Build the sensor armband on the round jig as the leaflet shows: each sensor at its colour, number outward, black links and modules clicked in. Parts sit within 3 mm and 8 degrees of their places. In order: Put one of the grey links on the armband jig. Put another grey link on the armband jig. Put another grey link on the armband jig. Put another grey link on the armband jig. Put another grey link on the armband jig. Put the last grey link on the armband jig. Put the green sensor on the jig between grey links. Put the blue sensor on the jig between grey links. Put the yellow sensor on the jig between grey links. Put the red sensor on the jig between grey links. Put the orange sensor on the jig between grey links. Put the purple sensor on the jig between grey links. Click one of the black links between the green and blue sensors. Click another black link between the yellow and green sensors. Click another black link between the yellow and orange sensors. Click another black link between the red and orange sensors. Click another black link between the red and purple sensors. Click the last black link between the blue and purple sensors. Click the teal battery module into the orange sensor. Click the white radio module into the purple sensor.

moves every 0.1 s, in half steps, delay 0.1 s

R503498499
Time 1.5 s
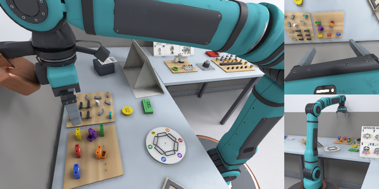C541 R463570316500600500545500411110

E509498
E531493
E564485
E599476
E628469
E646465
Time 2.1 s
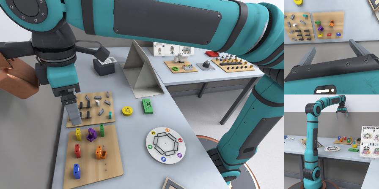C541 R463570316500600500545500411110

E651464
E642466
E621472
E588479
hold
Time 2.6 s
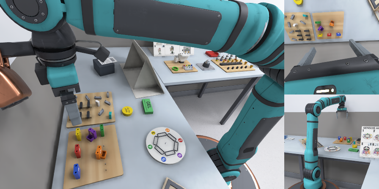C541 R463570316500600500545500411110

hold
hold
hold
hold
hold
hold
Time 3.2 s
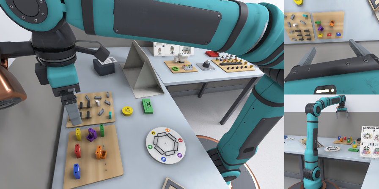C541 R463570316500600500545500411110

E497501
E482502
E457505
E426508
E396512
E368515
E346517
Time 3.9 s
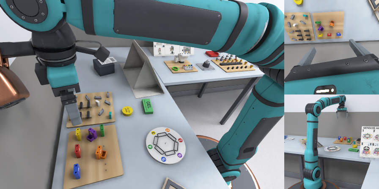C541 R463570316500600500545500411110

E331519
E323520
E322520
E330519
E344517
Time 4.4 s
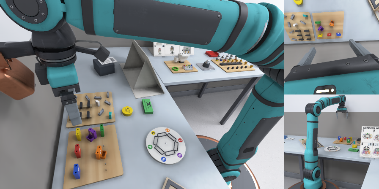C541 R463570316500600500545500411110

E366515
E394512
E426508
hold
hold
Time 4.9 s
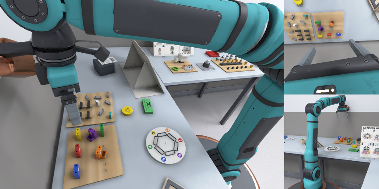C541 R463570316500600500545500411110

hold
hold
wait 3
E505500
E524498
E556494
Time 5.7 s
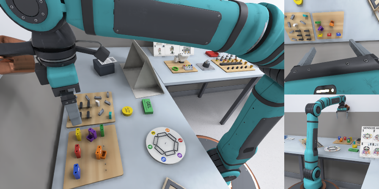C541 R463570316500600500545500411110

E592490
E623487
E641485
E643485
E630487
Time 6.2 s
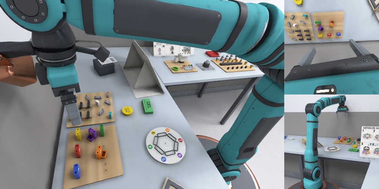C541 R463570316500600500545500411110

E602490
E564493
hold
hold
hold
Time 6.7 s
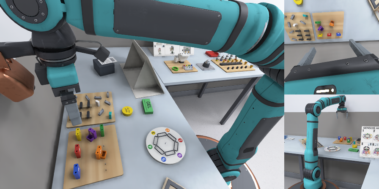C541 R463570316500600500545500411110

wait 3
E500502
E500512
E500527
E500534
E500528
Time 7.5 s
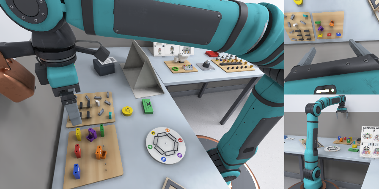C541 R463570316500600500545500411110

hold
hold
hold
hold
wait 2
R517498524500500500460
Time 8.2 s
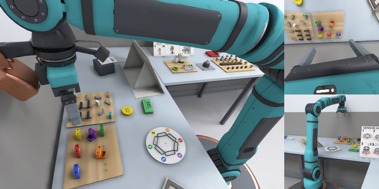C541 R463570316500600500545500411110

R535498551500498500460
R559498592499496502460
R576498619501494503460
R585500636502494501460
R590502642502494501479
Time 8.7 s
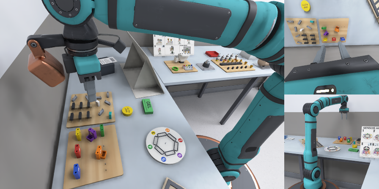C541 R472570332500600500547500412031

R589502643
R589502645500494500500
R590502646501494498500
R590502645503494499500
R591502646503494499500
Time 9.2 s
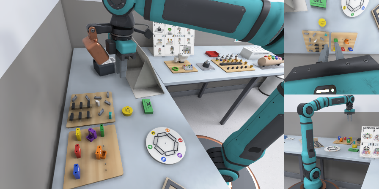C541 R490571362500600499551499414020

R591500645503494499500
R592502646503494499500
R591502645503494499500
R592502647503494499500
R592502646503494499500
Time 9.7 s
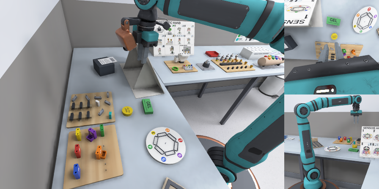C541 R509572392499600499554500416020

R589502646503494499500
R589502644501494498500
R586504640501494498500
R584508636
R576512622503496500500
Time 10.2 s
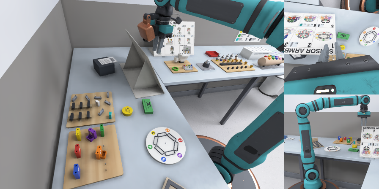C541 R527573423499600499558500418020

R566514604504496498500
R546516570
R528516543
R514512518
R507506508
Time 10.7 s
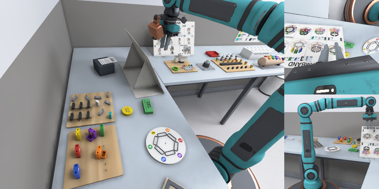C541 R537577440500600500560500420020

R503502502500500500500
hold
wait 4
R504496498
hold
R506494499
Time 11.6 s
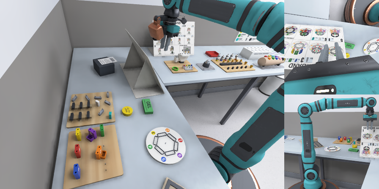C541 R538578440500600500560500420020

hold
hold
hold
R506508472500504500500
R510520443500510500500
R515534399500516500500
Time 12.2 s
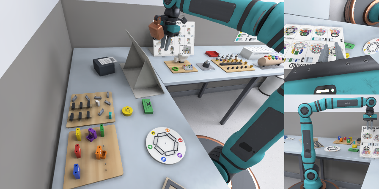C541 R538577440500600500559500419020

R518544371502522501500
R520552352500526500500
R522556344499528502500
R522556344499530502500
R518558345499530502500
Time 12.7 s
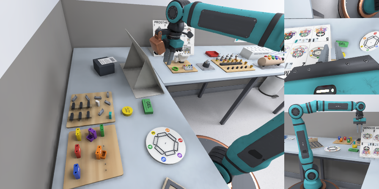C541 R541588411500600501544500410020

R500562348499534502500
R475568360497540501500
R433572391497546501500
R395570432498550501500
R362564474498550502500
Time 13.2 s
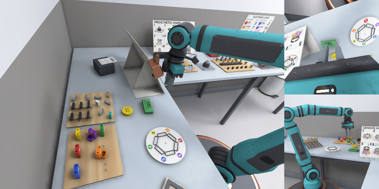C541 R539601384500600501521501402020

R348556505498548502500
R340550521498546502500
R340550529500544502500
R340548531500544502500
R343548531500544502500
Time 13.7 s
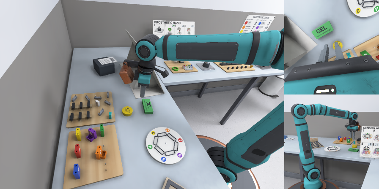C541 R505614383501600500484500401020

R347548531500542502500
R354548529501540502500
R371548525501536502500
R392544522501530502500
R426538517499520503500
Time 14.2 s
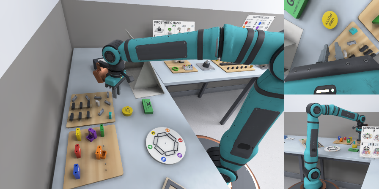C541 R477624388501600500458501409020

R457528509499512503500
R483516503
R496506500
hold
R500500500500500500500
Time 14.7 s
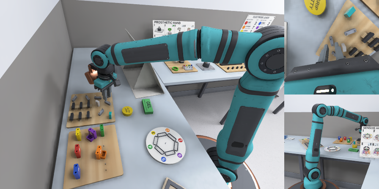C541 R467630390500600500449500414020

R500498500
hold
hold
R504518500
R506538499
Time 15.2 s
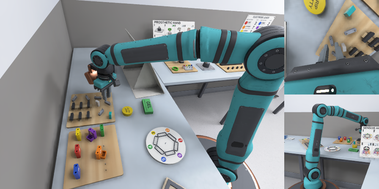C541 R467630391500600500449500414020

R507550496
R505542497
R503526498
R502512499
hold
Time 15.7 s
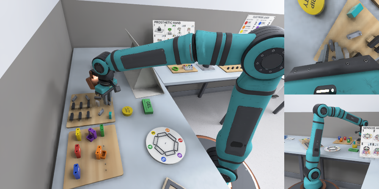C541 R467639390500600500449500414020

R502498499500502500479
hold
hold
hold
hold
hold
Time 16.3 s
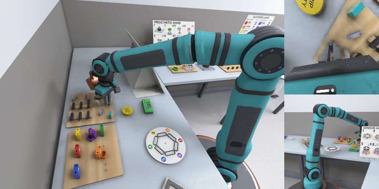C541 R467639390500600500448500414011

R503492498
R509474495500496500500
R519452489500494500500
R548436471501484502500
R579436452500476500500
R605448434500466500500
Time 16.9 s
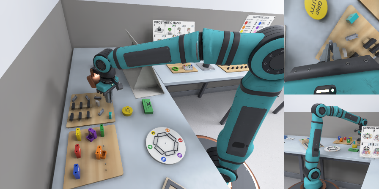C541 R471632388500600500453500412011

R620464423500460500500
R628480419500458500500
R633490416500456500500
R637494415499456498500
R638498414500456498500
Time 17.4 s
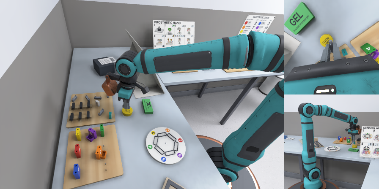C541 R497626372499600501480501402011

R636500417498456498500
R634504416498456498500
R627510420498458500500
R622518424500460500500
R604530435500466500500
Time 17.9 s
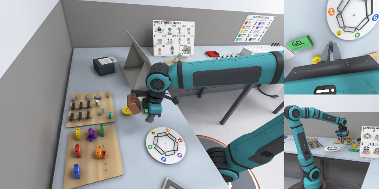C541 R527628353499600501515501401011

R582538450498472498500
R551538470
R527532484498492500500
R510520494
R502510499
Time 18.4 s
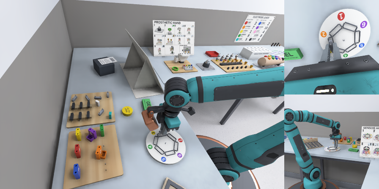C541 R538635346500600500527500404011

hold
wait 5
R501500502
hold
hold
hold
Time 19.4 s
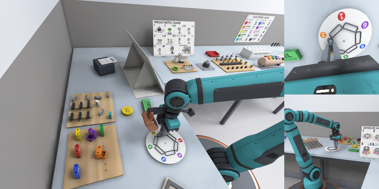C541 R538636346500600500527500404011

R499506502
R499514502
R501520502
R502518501
R502512501
hold
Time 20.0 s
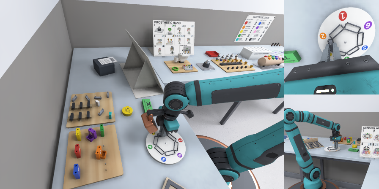C541 R538639346500600500527500404011

hold
R502502501500500500514
R502498501500500500510
hold
R500490500
R500470500
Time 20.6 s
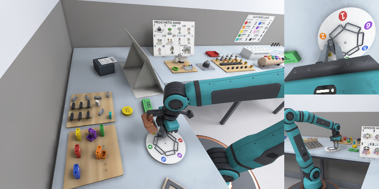C541 R538639346500600500527500404021

R498448501500498500500
R488430505500494500500
R471430513500488500500
R432448526500476500500
R393472540500462500500
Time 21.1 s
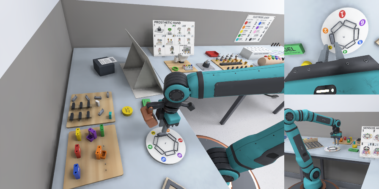C541 R535628347500600500532500405021

R364490550501452498500
R352498553500448500500
R349498553500446500500
R350500553500446500500
R350500554500446500500
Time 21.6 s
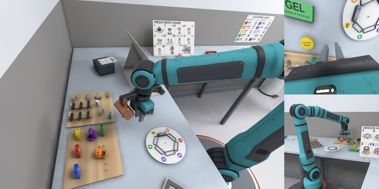C541 R506626357500600500562500422021

R349500555502446501500
R351498554500446503500
R355500552501448502500
R372508545501454502500
R396516537501462502500
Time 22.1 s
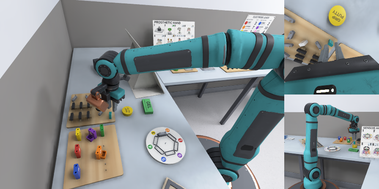C541 R474626368500600500587500452021

R433518523501476502500
R466518513
R489512504501496502500
R498506501
hold
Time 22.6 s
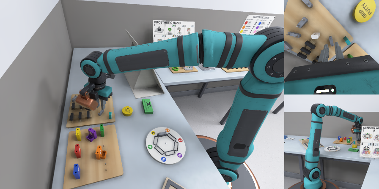C541 R463630373500600500594500465021

R502498499500500500500
R502498499
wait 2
R502518499
R503538501
R503550501
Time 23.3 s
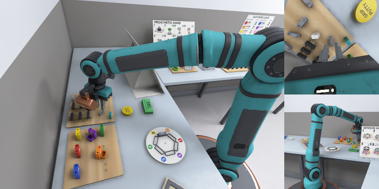C541 R462631373500600500594500465021

R502542499
R504526499
hold
R502502499
R502498499500500500479
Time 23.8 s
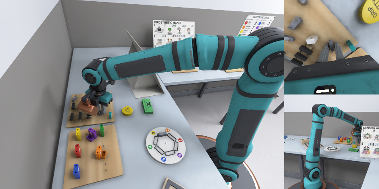C541 R462639373500600500594500465021

hold
hold
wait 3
R504492499
R507470497
R518444491
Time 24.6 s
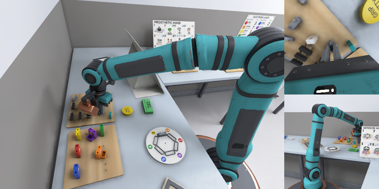C541 R462639373500600500594500465011

R548428475500498500500
R583428458500496500500
R618448439500494500500
R638470428500492500500
R649488423500492500500
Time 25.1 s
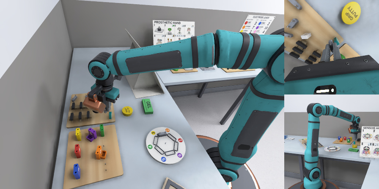C541 R474627367500600500594500466011

R651496423498492501500
R653498422497492499500
R652500423497492499500
R650502423499494498500
R645510425500494500500
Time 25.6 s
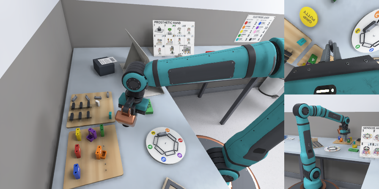C541 R505626351500600500596501472011

R623528436499494498500
R596544451
R556546471498496499500
R527538485
R509522496
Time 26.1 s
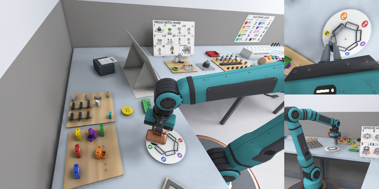C541 R529632338500600500597500476011

R504512501500500500500
R502504501
hold
hold
hold
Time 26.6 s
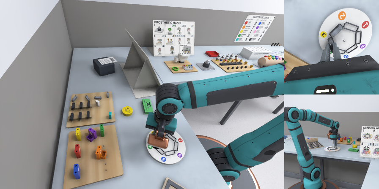C541 R530636338500600500597500476011

R500506500
R500514500
R500520500
R502518500
R502512501
hold
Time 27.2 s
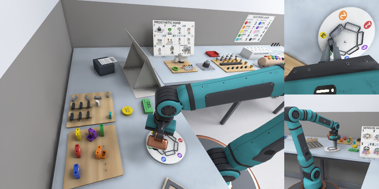C541 R530638338500600500597500476011

hold
R502500500500500500515
R502498500500500500510
R502496500
R502490500
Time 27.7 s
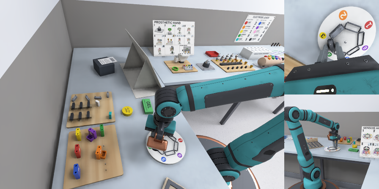C541 R530639338500600500597500476021

R502470501
R499446502
R491430513500498500500
R476428527500496500500
R448450558500490500500
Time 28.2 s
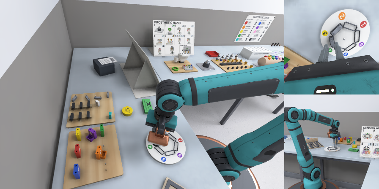C541 R529631339500600500597500477021

R420472587500484500500
R399492608500478500500
R389498619500478500500
R388500621500476500500
R388498623502476500500
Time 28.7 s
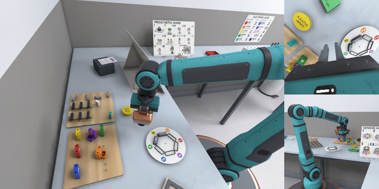C541 R508626360500600499600500491021

R389498621502476502500
R389498620502476502500
R391500620502478502500
R391502619502478500500
R393504615502478500500
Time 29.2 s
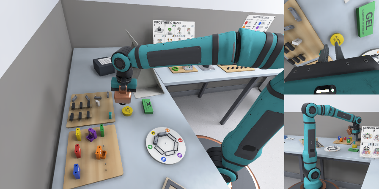C541 R487626383500600499600500506021

R397506611502478500500
R409510597502480502500
R426514582502484502500
R450516554
R471516531502494500500
